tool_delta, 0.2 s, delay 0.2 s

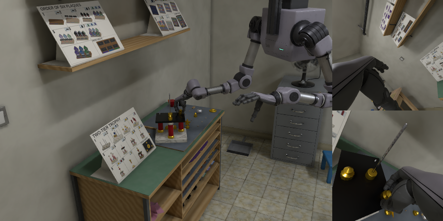R 62 794 1893, 0 100 0, -74 0 68, 23, tips 14 27 125, 22 66 125, 5 65 125, -11 40 66, -27 38 59. L 331 548 1281, -71 65 -26, 68 73 -1, 96, tips 15 12 123, 26 -105 124, 5 -106 125, -16 -106 122, -40 -102 103. Base. Camera 975, -2 38 92, 100 4 0

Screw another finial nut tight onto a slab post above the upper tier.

R500500500500500500481t502523492i499489496m500489495r500500498l500500498 L500500500 B500500500
